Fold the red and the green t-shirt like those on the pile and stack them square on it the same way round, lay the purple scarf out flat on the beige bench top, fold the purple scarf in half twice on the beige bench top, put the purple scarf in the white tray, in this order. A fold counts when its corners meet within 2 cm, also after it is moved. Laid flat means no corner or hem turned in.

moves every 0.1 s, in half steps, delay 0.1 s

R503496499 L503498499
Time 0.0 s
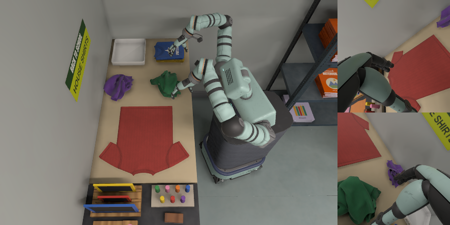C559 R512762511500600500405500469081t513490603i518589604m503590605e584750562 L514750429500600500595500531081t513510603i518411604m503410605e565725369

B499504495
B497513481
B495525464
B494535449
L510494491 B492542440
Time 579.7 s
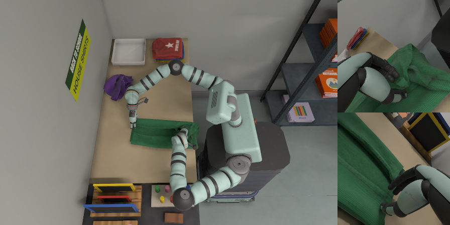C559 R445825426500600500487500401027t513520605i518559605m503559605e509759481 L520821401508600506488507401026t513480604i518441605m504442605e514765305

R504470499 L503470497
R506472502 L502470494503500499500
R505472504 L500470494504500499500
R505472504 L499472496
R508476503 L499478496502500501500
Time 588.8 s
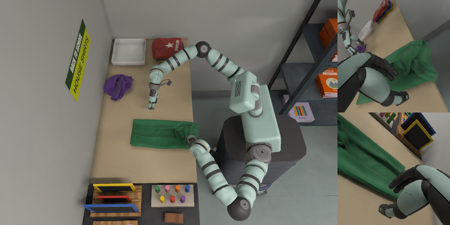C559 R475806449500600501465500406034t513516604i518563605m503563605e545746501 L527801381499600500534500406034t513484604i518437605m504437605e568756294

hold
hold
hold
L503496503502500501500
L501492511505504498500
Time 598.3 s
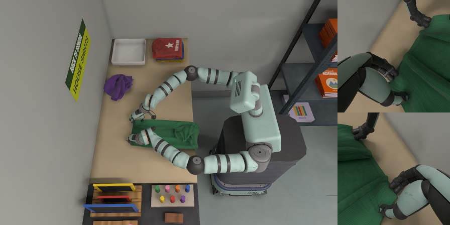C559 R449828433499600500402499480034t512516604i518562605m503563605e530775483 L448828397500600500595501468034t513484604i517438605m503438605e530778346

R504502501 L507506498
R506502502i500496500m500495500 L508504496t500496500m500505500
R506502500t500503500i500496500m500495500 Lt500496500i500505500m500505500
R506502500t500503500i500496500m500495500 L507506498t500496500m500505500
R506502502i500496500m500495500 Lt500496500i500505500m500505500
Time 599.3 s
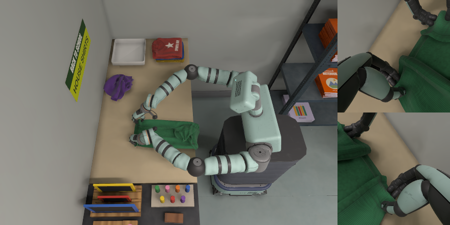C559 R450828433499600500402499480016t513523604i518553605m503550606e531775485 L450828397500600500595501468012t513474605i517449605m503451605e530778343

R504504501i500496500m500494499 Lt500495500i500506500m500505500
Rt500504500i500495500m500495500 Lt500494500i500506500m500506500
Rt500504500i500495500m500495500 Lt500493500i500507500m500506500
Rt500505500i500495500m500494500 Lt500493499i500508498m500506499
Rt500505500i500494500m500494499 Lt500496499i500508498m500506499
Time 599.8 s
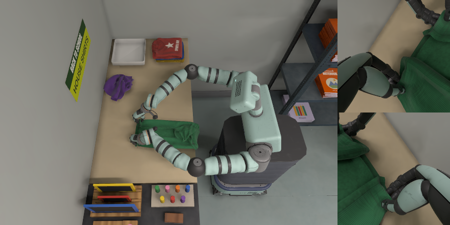C559 R451828433499600500402499480008t513525605i518547606m503545606e531775485 L450828397500600500595501468003t513471606i518454606m503456606e530777343

Rt500506500i500494499m500493499 Lt500491497i500505498m501504498
Rt500501500i500493499m501498499 Lt501483494i499510496m501506497
Rt500507498m501496498 Lt502475491i498514494m501508496
Rt501515495i499490496m501493496 Lt503472489i498514493m501509495
Rt501523492i498486494m501491495 L503508499
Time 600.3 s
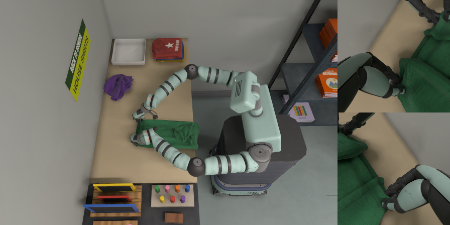C559 R451828433499600500402499480004t514526605i519543606m503542606e531775485 L450828397500600500595500468001t513472606i520459605m504458606e530777343

R502504501t502524491i498485493m501490495 Lt502471489i496513494
R504502501 L503506499
R506496502501500498500 L504500499
R508490503 L509494499
R511482499501500498500 L511486498
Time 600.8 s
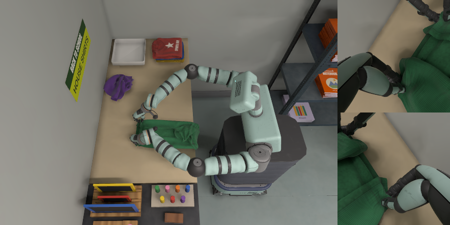C559 R451828433500600500402500480002t514527605i516542605m507541606e531774486 L450828397500600500595500468001t514471606i519457606m506457606e530777342

R513474498 L515478499501500498500
R515472501501500498500 L517474499499500497500
R513478500 L513478498
R511486499499500497500 L509484499
R506490500 L507490498501500498500
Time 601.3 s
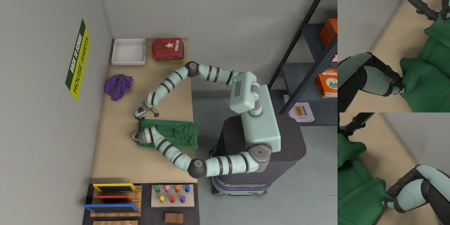C559 R454822433502600500402502480002t514527605i516542605m507541606e532771488 L453823396501600499595499468001t514470606i519457606m506458606e531773340

hold
hold
hold
R511490499 L511490499
R522482499501500498500 L519482500
R528474499 L528474499499500497500
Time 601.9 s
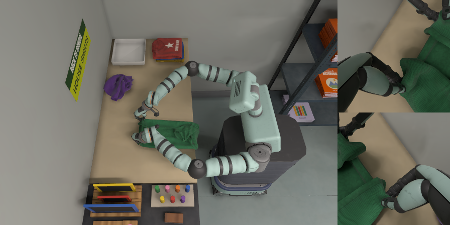C559 R455821433502600500402502480002t514527605i516542605m507541606e532770488 L454822396502600500595498468001t514470606i519457606m506458606e531773339

R532470498501500498500 L533468496
R534468499499500497500 L535468497501502496500
R535470497499500496500 L534468499
R534470499 L534468499499500496500
R532470498499500496500 L535468497
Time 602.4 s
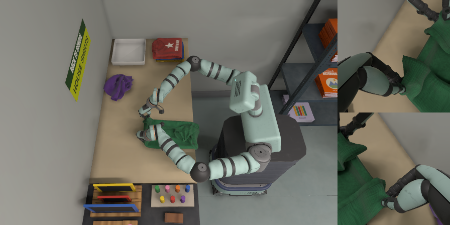C559 R463814432505600500402504480002t514527605i516542605m507541606e535764493 L462814396504600500594496467001t514471606i519457606m506458606e534767334

R535470497 L535468497499500497500
R535468497 L535470497499500496500
R535468497501500496500 L533466496
R535466497 L533466496499500496500
R537464498499500496500 L533464496
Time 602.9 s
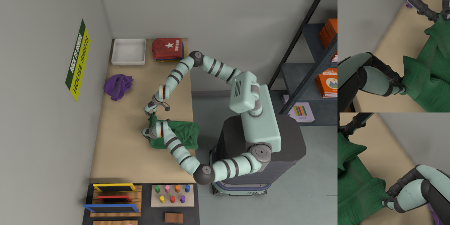C559 R472806432507600500402507480002t514527605i516542605m507541606e538758496 L471806395507600499594493468001t514471606i519457606m506458606e537761329

R537462496499500496500 L535462497499500496500
R535466495499500496500 L535464497e510476495
R535470495499500496500 L535470497499500496500
R537476496 L535476497499500496500
R537484498499500496500e510480501 L535484497501500496500
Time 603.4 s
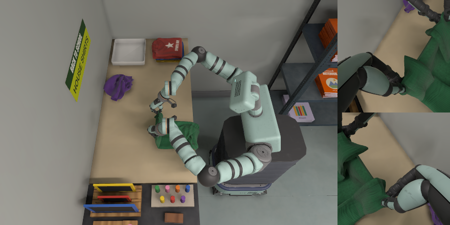C559 R482797431510599499402510480002t514527605i516542605m507541606e541752499 L480797394510599499594490468001t514471606i519457606m506458606e541754326

R537494498e509484503 L537492496499500496500
R539502496501500496500e506494506 L537502496499500496500
R539508496499500496500e504500508 L537508496499500496500
R539514496499500496500e500506506 L539514496499500496500
R541518497500500494500 L540518499499500496500
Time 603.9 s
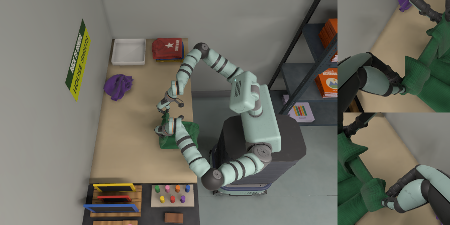C559 R493797430514599499403513480002t514527605i516542605m507541606e544748502 L491797393514599499594486468001t514471606i518457606m506458606e545752321

R541520497 L541520497499500496500
R540522499499500496500 L541522497499500496500
R541522497499500496500 L541522497499500496500
R541522497499500496500 L539522496499502496500
R539520496499500496500 L539520496500500494500
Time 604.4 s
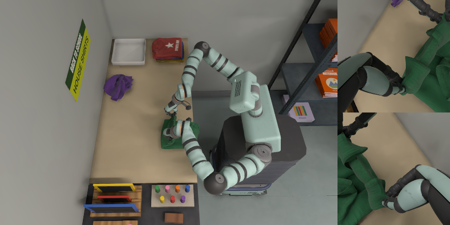C559 R503803429517598499403517480002t514527605i516542605m507541606e545749504 L501803393517599499593484468001t514471606i518457606m506458606e546752317

R539518496499500496500 L539518496
R539516496501500496500 L539518496499500496500
R540516499501500496500 L539518498499500496500
R540518499499500496500 L539516498499500496500
R539518498500500494500 L541516497499500496500
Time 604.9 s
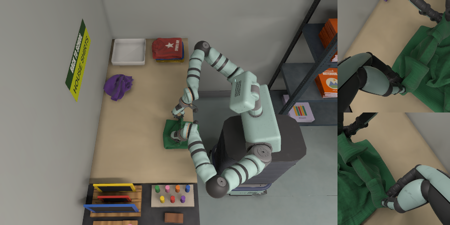C559 R513809428521598499404520481002t514527605i516541605m507541606e546749505 L511809392521598499593480468001t513471606i518457606m506458606e548753314

R539518496 L539518496499500496500
R541518497499500496500 L539518496499500496500
R539516498499500496500 L539516498499500496500
R530512498 L530512500
R522508499499500497500 L520508498501502498500
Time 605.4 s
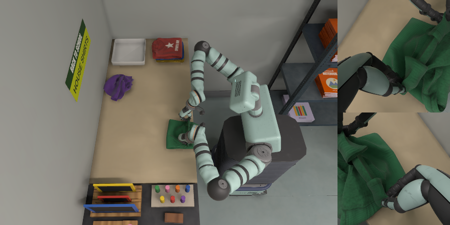C559 R524815427525597499405524481002t514527605i516541605m507541606e546749505 L522815391524597498592476468001t513471606i518457606m506458606e549754312

L511502499
R504498499501500498500 L504498501501500498500
hold
hold
hold
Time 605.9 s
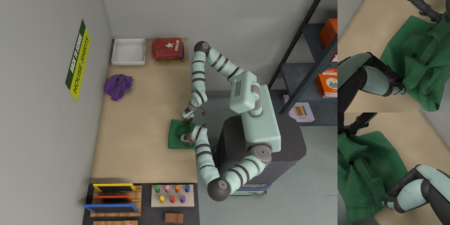C559 R527816427526597499405525481002t514527605i516541605m507541606e546749505 L524816391526597499591475468001t513471606i518457606m506458606e549754312

hold
hold
R502498501
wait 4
R500496500 L500498500 B499500500
R497496501 L498498499 B498500500
R496498501 L496496501 B496500500
R493498502 L493496502 B495500500
R491496501 L493496502 B494501500
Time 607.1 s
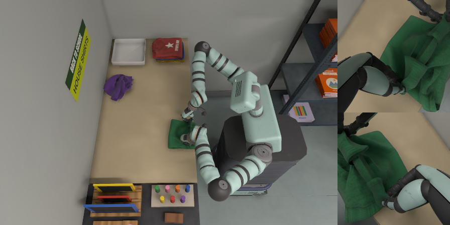C559 R527817427526597499405525481002t514527605i516541605m507541606e546749505 L524816391526597499591475468001t513471606i518457606m506458606e550754312

R489496501 L489498501 B493501500
R487498500 L485498499 B492501500
R485498501 L485496501 B491501500
R482496502 L482496502 B490501500
R480496502 L480496502 B489501500
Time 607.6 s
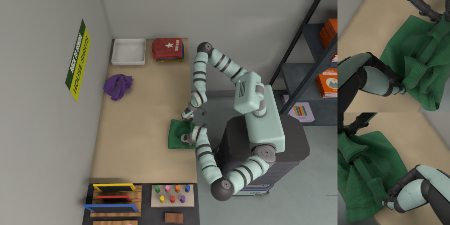C559 R527816427526596499405526481002t514527605i516541605m507541606e550751504 L524816391526597498591475468001t513471606i518457606m506458606e553755312

R478496503 L480498504 B488501500
R478498503 L478498503 B487501500
R476498502 L476496502 B486501500
R474496502 L474496502 B486501500
R474496502 L474498502 B486501500
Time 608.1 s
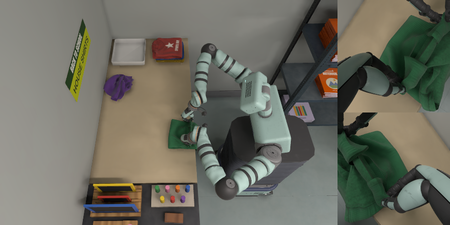C559 R527816427526596499405525480002t514527605i516541605m507541606e557753503 L525816391526597498591475468001t513471606i518457606m506458606e559757314

R473498504 L472498501 B485501500
R472498503 L472498503 B484501500
R472496503 L472496503 B484501500
R472496503 L472496503 B484501500
R470498502 L470498502 B483502500
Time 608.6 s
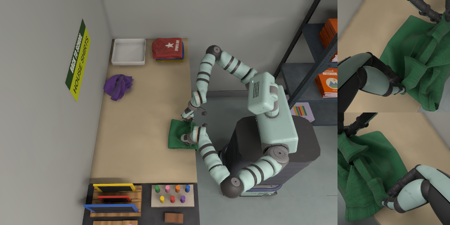C559 R527816427526596499405526481002t514527605i516541605m507541606e564755502 L525816391526597498591475468001t513471606i518457606m506458606e565759316

R470498502 L470498502 B483502500
R472496503 L470496500e490502516 B483501500
R470496502 L470496502e490502518 B484501500
R471498505499500502500 L471496505e487508519 B484501500
R472498503 L472498503e488510517 B484501500
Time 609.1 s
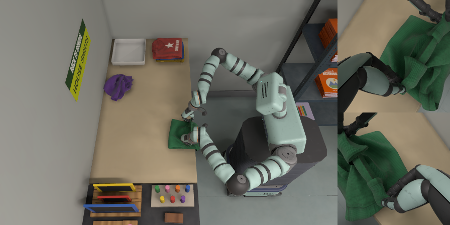C559 R527816427526596499405525480002t514527605i516541605m507541606e570757499 L525816391526597498591475468001t513471606i518457606m506458606e571759318

R472496501 L472496501e489512515 B484501500
R474496502 L474496502 B485502500
R474498502 L474496502 B485502500
R474498502 L474498502 B486501500
R476496502 L476498502 B487501500
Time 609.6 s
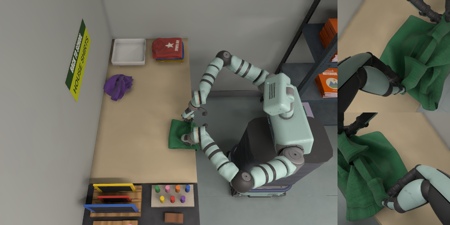C559 R527817427526597499405525480002t514527605i516541605m507541606e577759496 L525816391526597499591475468001t513471606i518457606m506458606e577761322

R477496505 L478496503 B488501500
R480498502 L480496502 B488501500
R483498501 L481496500 B489501500
R485496501 L485498501 B490501500
R485496501 L487498502 B491500500
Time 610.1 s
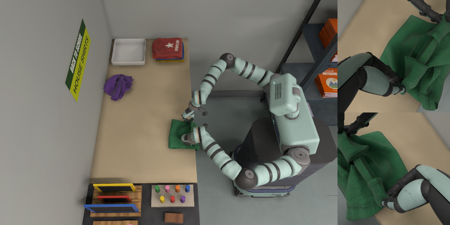C559 R528816427526597499405525480002t514527605i516541605m507541606e582761493 L525816391526597498591475468001t513471606i518457606m506458606e582763325

R487498502 L487496502 B492500500
R489498502 L489496502 B494501500
R491496501 L491498501499500502500 B495501500
R494496498 L494498498 B496500500
R497496501 L498496499 B497500500
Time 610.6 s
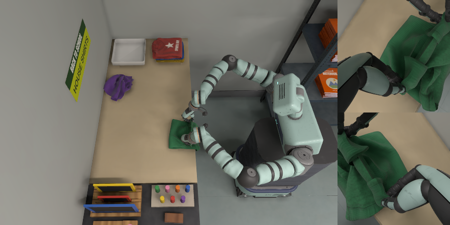C559 R527816427526597499405525480002t514527605i516541605m507541606e585762491 L525817391526597498591475468001t513471606i518457606m506458606e584764327

R499496502 B498500500
L500496500
hold
R502498501
hold
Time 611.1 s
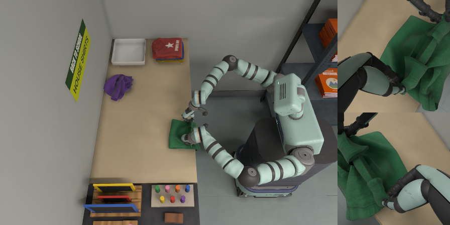C559 R528816427526597499405525480002t514527605i516541605m507541606e586763491 L525816391525597498591475468001t513471606i518457606m506458606e585764328

hold
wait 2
R502500501 L502500501
Re498504493 Le497504508
Re499498489 L503500499e501498511
R504498499e503492486 Le504492514
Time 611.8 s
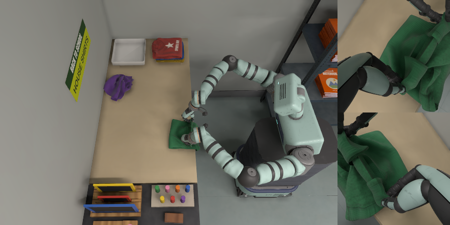C559 R527817427526597499405525480002t514527605i516541605m507541606e586763491 L525817391525597498591475468001t513471606i518457606m506458606e585764328

R504500499e503490484 Le505492516
Re504490482 Le504492518
Re506490483 Le506490519
Re506488481 Le507486522
Re507486479 Le509486522
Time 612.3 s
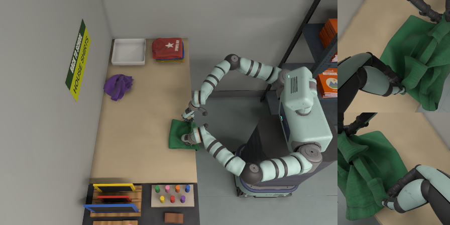C559 R527817427526597499405525480002t514527605i516541605m507541606e588758488 L525817391525597498591475468001t513471606i518457606m506458606e587760330

Re509488480 Le509488524
Re509490480 Le509490524
R504498499e509490480 L504498501e509492524
R503496499e506492481 L502496501e507494522
Re506496483 Le506496519
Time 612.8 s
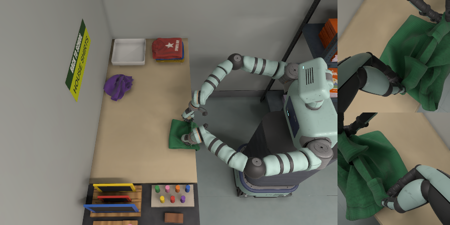C559 R528817427526597499405525480002t514527605i516541605m507541606e591753484 L525817391526597498591475468001t513471606i518457606m506458606e591755335

R502496501e505498487 Le506498515
Re505498491 L504494499
hold
hold
hold
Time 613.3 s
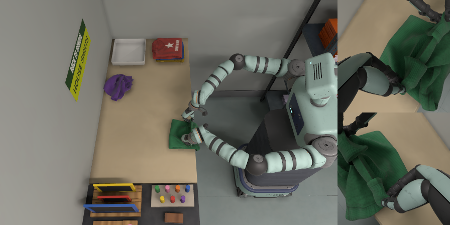C559 R527817427526597499405525480002t514527605i516541605m507541606e592751482 L525817391525597498591475468001t513471606i518457606m506458606e592753337

hold
hold
R506494500502500507500 L504494499499500508500
R511496499501500515500 L509494499501500515500
R515496499501500522500 L515496499502500520500
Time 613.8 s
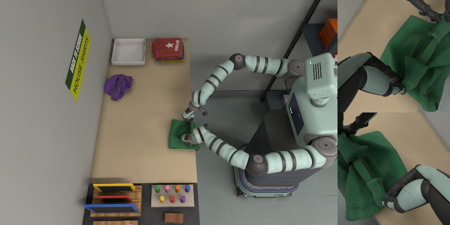C559 R527817427524597499405523481002t514527605i516541605m507541606e592750483 L525817391523597498592478468001t513471606i518457606m506458606e592752336

R517496499502500526500 L517498499502500524500
R518500502502500526500 L515498499502500526500
R519502500502500526500 L515500499502500526500
R517502499502500526500 L517502499502500526500
R517502499502500526500 L517502499503500528500
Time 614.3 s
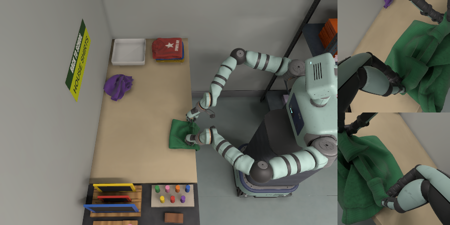C559 R531817427500600500402500481002t514527605i516542605m507541606e594747489 L528817391501600500595499468001t514470606i518457606m506458606e594749328

R517502499502500526500 L515502499503500528500
R517502499502498526500 L516500501502500526500
R517504499501500528500 L515502501502500526500
R515504501501500528500e502526507 L515504501501500528500
R515504499502500526500e501526503 L515504499501500528500
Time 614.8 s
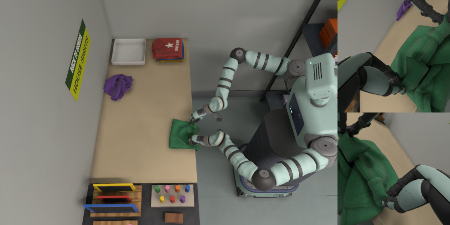C559 R534819427475597502405476480001t514527605i516542605m507541606e595752494 L531818391475597502592524468001t514470606i518457606m507457606e597755321

R517504499504500527500e501532503 L515504499501500528500
R517506499503500528500e502538501 L515504499503500528500
R515508499501500528500e502540501 L515506499504500527500
R515510501501500528500e504542499 L515506501502500526500
R516512501502500526500e505544498 L515508501501500528500
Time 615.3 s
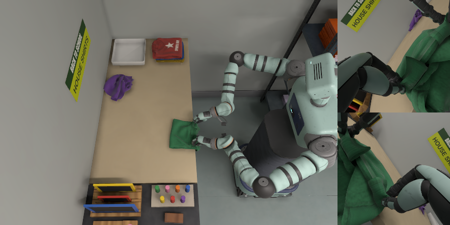C559 R537821427451587503414453480001t514527605i516542605m507541606e596760495 L534820391451587504582547469001t513470606i518457606m507457606e600766316

R515510499502500526500e506542496 L515508499501500528500
R515510499502500526500e504542493 L515510499502500526500
R513506500503500522500 L513506500501500522500
R509504499501500515500 L508504501501500515500
R504502501499500508500 L504500501501500509500
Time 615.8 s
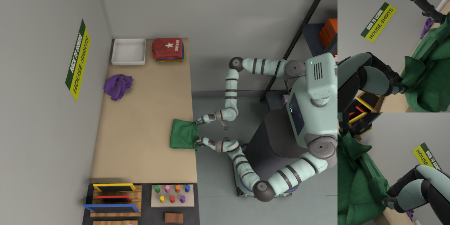C559 R540824427432573505428434478001t514528605i516542605m507541606e598771495 L537822391432573505569566469001t513470606i518457606m507457606e603777315

hold
hold
hold
R503496499
hold
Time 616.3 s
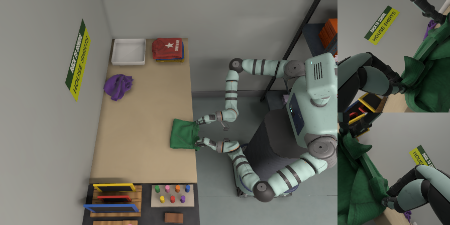C559 R540824427430571504430432479001t514528605i516542605m507541606e598773495 L537823391429571505566569470001t513470606i518457606m507457606e604779315

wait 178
R497494501 L500496500
R491490501 L498494499
R487490500 L496494501e494492506
R485492499 L494496500
R485494501 L492496499
